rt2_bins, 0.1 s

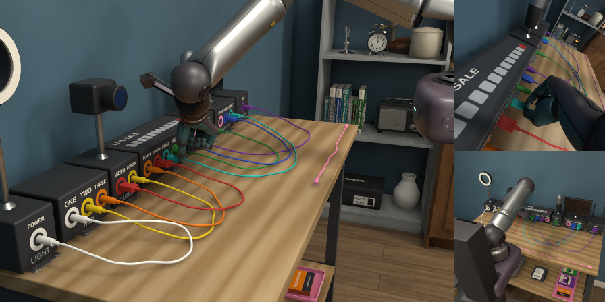R 629 91 844, 29 0 -96, -1 -100 0, 0, tips 14 37 124, 16 53 125, 6 44 72, -10 40 64, -21 39 58. Base. Camera 184 998 1196, 33 -89 -32, -94 -35 0

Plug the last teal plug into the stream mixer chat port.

0 128 129 129 128 129 128 255 128 130 126 129 125 126 128 128 127 128 128 127 128 128 127 128 128 128
